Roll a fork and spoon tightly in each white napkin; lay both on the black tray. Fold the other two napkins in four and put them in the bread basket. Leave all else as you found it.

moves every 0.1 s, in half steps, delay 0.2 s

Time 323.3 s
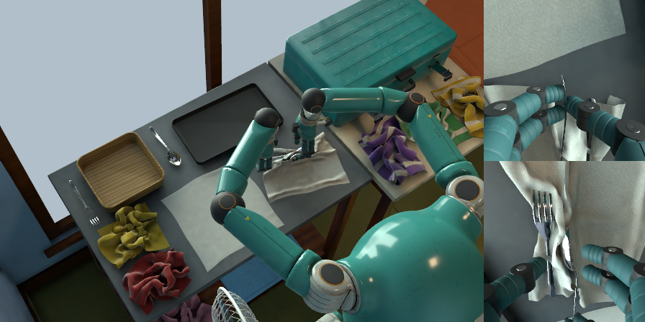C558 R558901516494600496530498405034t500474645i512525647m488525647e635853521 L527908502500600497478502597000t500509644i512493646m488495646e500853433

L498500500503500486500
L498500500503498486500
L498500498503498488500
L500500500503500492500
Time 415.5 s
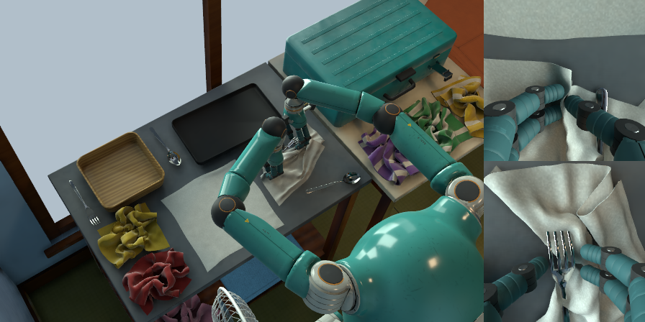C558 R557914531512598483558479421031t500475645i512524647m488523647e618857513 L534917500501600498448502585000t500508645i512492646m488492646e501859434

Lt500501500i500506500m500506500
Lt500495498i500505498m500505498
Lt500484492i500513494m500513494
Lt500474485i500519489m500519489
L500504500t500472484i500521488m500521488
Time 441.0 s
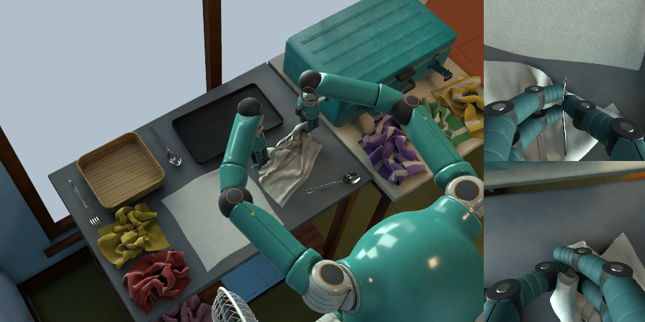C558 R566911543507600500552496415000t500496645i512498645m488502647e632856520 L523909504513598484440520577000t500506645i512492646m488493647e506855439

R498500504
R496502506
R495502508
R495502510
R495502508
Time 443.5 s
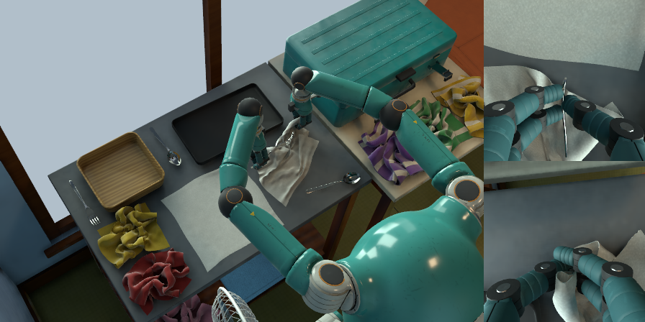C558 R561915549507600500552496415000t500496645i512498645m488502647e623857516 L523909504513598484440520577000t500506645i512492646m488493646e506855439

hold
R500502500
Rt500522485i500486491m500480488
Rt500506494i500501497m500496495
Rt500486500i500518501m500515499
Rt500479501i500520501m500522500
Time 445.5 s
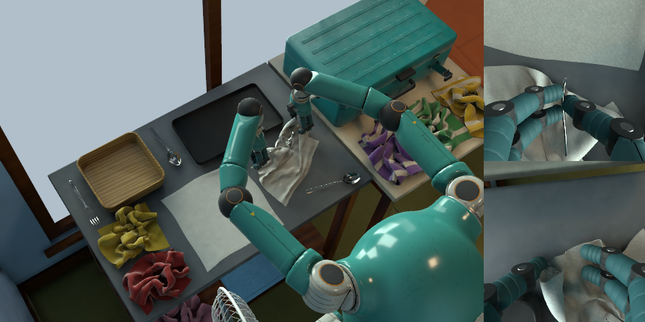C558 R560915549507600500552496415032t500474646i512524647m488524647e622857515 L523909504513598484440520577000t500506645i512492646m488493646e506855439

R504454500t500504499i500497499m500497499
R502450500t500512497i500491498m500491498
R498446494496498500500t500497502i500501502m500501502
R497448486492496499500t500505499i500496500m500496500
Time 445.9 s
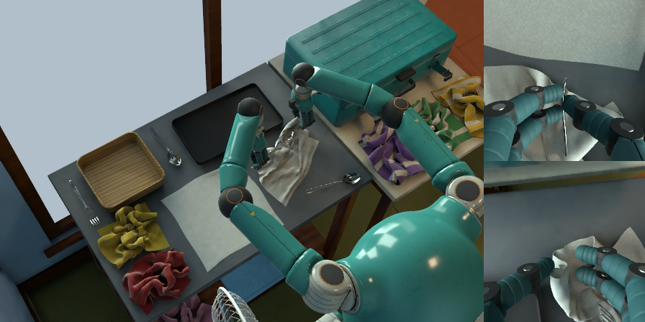C558 R561908549507600500552496415020t500482644i512519645m488519645e623854516 L523909504513598484440520577000t500506645i512492646m488493646e506855439

R492452473490496499500t500494502i500504501m500504501
R489460461488496497500i500503501m500502501
R485474455488494497500m500503501
R485490455488494497500
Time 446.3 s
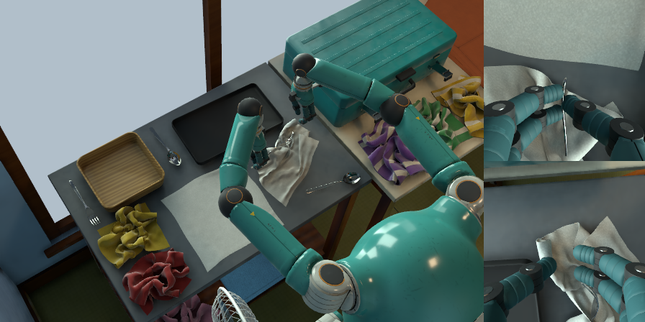C558 R560897544507600494554491416018t500483644i512517646m488518646e622849515 L523909504513598484440520577000t500506645i512492646m488493646e506855439

R484500453490496495500
R482506450490496495500
R483508457492496497500e487500493
R488508469494498498500
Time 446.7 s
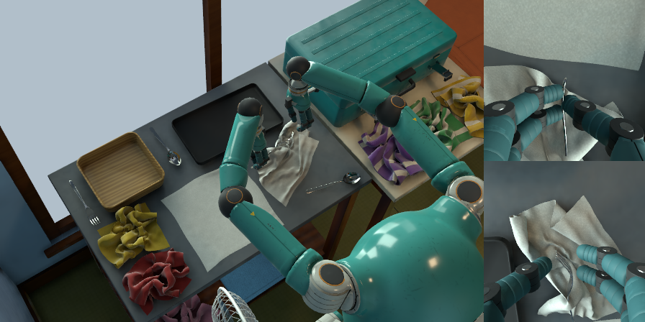C558 R556895534510599487557483419024t500479645i512520647m488520647e618848513 L523909504513598484440520577000t500506645i512492646m488493646e506855439

R495504484 L500500500
hold
hold
hold
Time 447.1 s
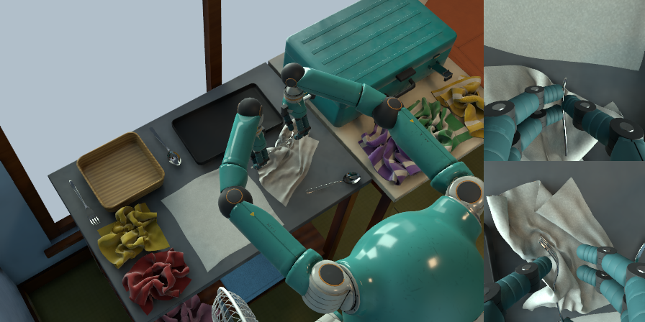C558 R554896528512598484558480421024t500479645i512520647m488520647e616849512 L523909504513598484440520577000t500506645i512492646m488493646e506855439

R494506500i500499500
R488512497t500504499i500496499m500496499
R482518495500498498500t500502500i500498500m500498500
R482522495t500505499i500495499m500495499
R484524495500498500500t500499500i500500501m500501500
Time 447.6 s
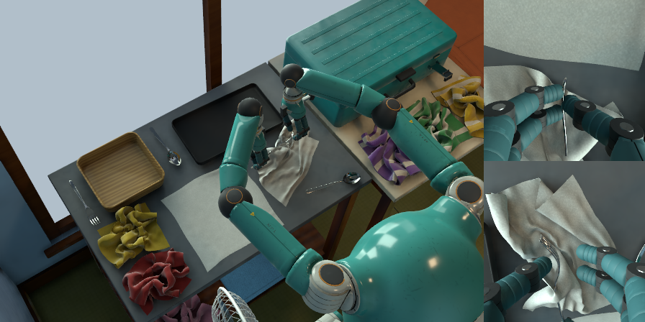C558 R553898528512598483558480421023t500479645i512519647m488519647e615849511 L523909504513598484440520577000t500506645i512492646m488493646e506855439

R490526495500498500500t500499500i500501500m500501500
R496528498t500498501
R496528498i500501500
R498524496
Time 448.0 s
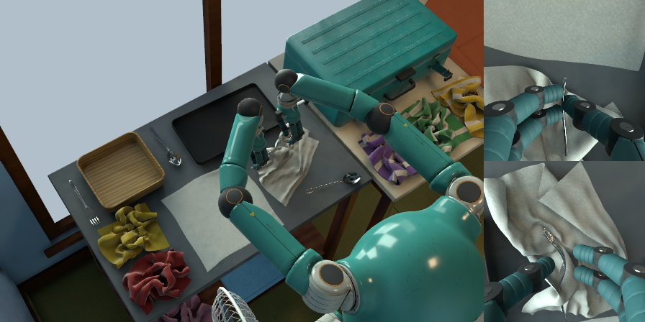C558 R550903527513598483559479422019t500481645i512517647m488517646e611851508 L523909504513598484440520577000t500506645i512492646m488493646e506855439

R500518496
hold
hold
hold
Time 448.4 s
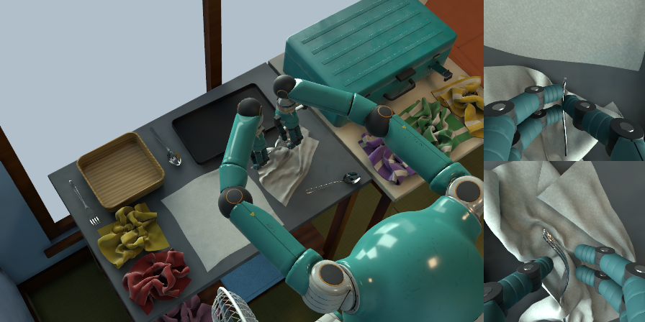C558 R550908526513598484559479422020t500480645i512518647m488518646e611854508 L523909504513598484440520577000t500506645i512492646m488493646e506855439

hold
R500500500t500504500i500495500m500497500
Rt500505500m500496500
Rt500505500i500495500
Rt500505500i500494500m500496500
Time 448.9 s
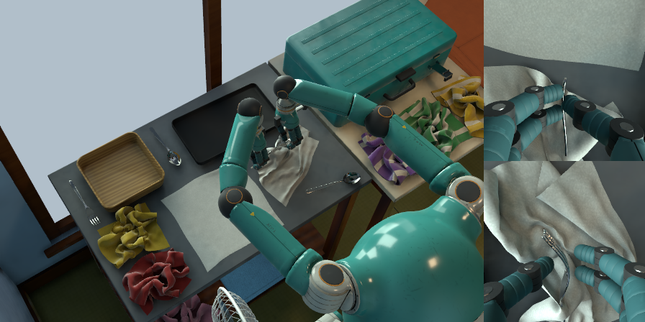C558 R550908527513598484559479422017t500482646i512516647m488517646e611854508 L523909504513598484440520577000t500506645i512492646m488493646e506855439

Rt500505500i500495500m500496500
Rt500505500i500494500m500496500
Rt500505500i500494500m500496500
Rt500505500i500494500m500496500
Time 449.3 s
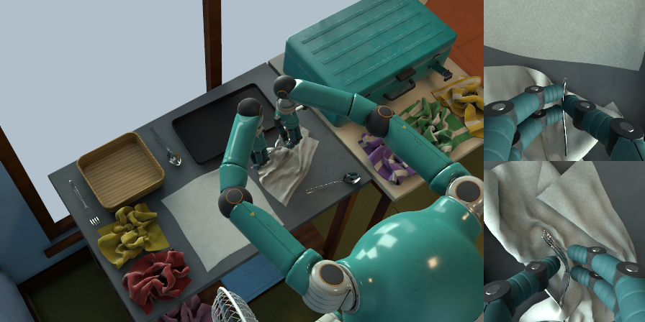C558 R550908527513598484559479422006t500488646i512510647m488512646e611855508 L523909504513598484440520577000t500506645i512492646m488493646e506855439

Rt500505500m500496500
Rt500504498i500496498m500497499
Rt500514492i500489494m500490495 Lt500474484i500525485m500524486
Rt500522486i500482490m500483491
Rt500525485i500480489m500481490
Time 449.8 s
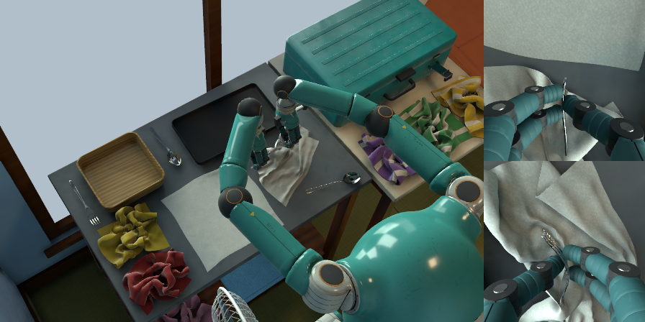C558 R550908527513598484559479422000t500492646i512506648m488510647e611855508 L523909504513598484440520577000t500506645i512492646m488493646e506855439

hold
Rt500523486
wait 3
Lt500486493i500513494m500513494
Lt500499500i500501500m500501500
Lt500501500i500499500m500499500
Lt500502500i500497500m500497500
Lt500503499i500497499m500497499
Lt500509499i500492500m500492499
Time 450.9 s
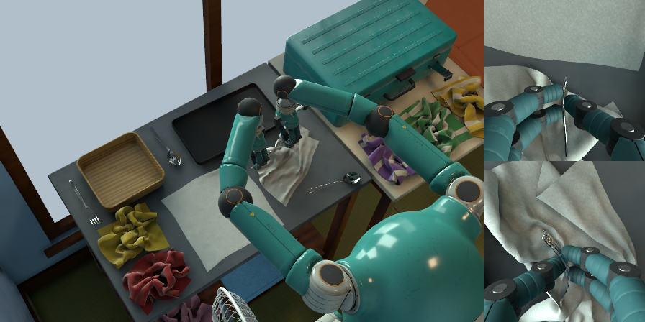C558 R550908527513598484559479422000t500494645i512505646m488509646e611855508 L523909504513598484440520577000t500508646i512490646m488492647e505855439

Lt500517499i500487501m500487500
Lt500513500i500490501
hold
Lt500501500m500497500
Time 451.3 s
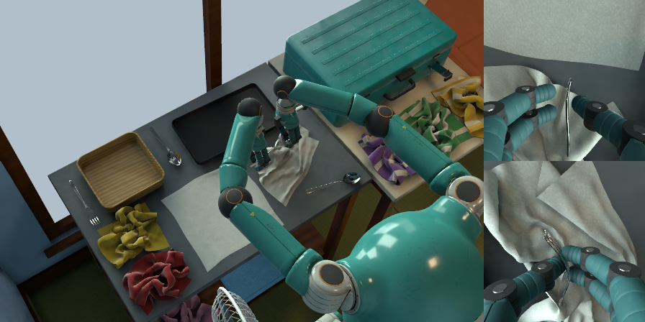C558 R550908526513598484559479422000t500494645i512505646m488508646e611855508 L523909504513598484440520577020t500519645i512481646m488483646e505855439

hold
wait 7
L504504504504500502500
L507508509508500505500
L511512513512502505500
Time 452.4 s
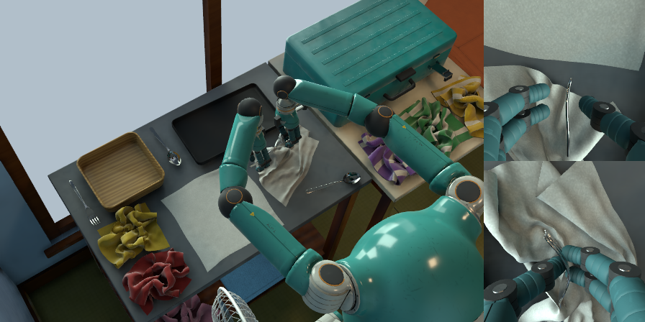C558 R550908526513598484559479422000t500494645i512505646m488508646e611855508 L523909504513598484440520577028t500523645i512478647m488478647e505855439

L513516515516502505500
L513520513516502505500
L513520511514502505500
L511518509510502503500
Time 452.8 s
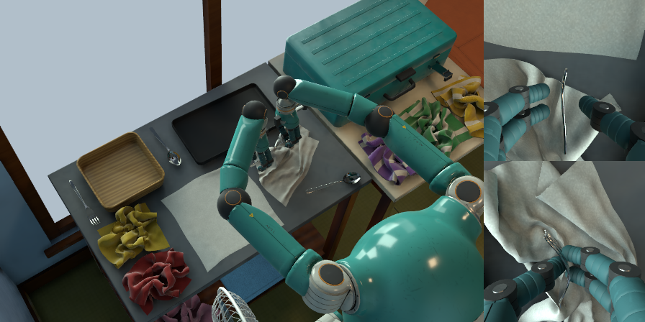C558 R550908527513598484559479422000t500494645i512505646m488508646e611855508 L525911507509599492440512579028t500523645i512478647m488478647e504856438

L508512505506502502500
L504506502
L502502500502500500500
hold
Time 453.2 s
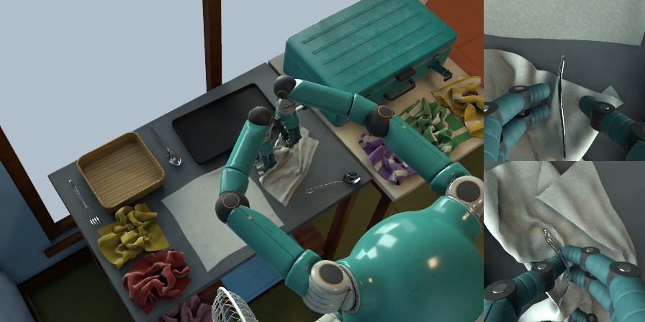C558 R550908527513598484559479422000t500494645i512505646m488508646e611855508 L527915509506600499441504581028t500523645i512478647m488478647e503858437

hold
hold
L500502500
L500504500
L500506500
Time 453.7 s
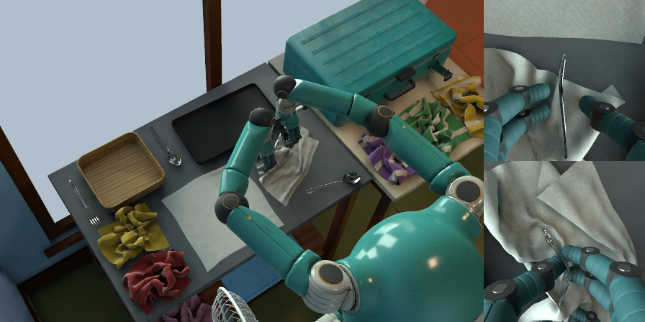C558 R550908527513598484559479422000t500494645i512505646m488508646e611855508 L528915509506600500441503581028t500523645i512478647m488478647e503858437

L500506500
L500506500
L500506500
hold
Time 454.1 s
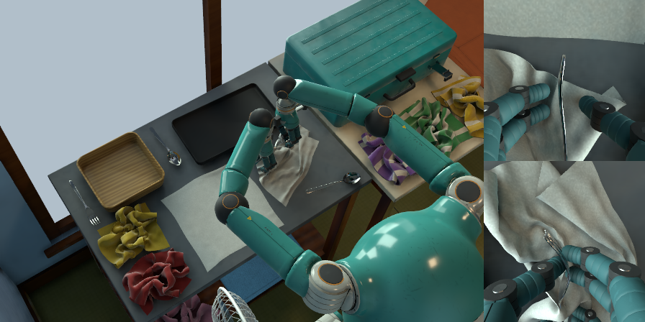C558 R550908527513598484559479422000t500494645i512505646m488508646e611855508 L528916509506600500441503581028t500523645i512478647m488478647e503859437

hold
Lt500501501
Lt500498501i500503500m500503500
Lt500496500i500505500m500505500
L500506500t500495500
Lt500495500i500505500m500505500
Lt500496500i500505500m500505500
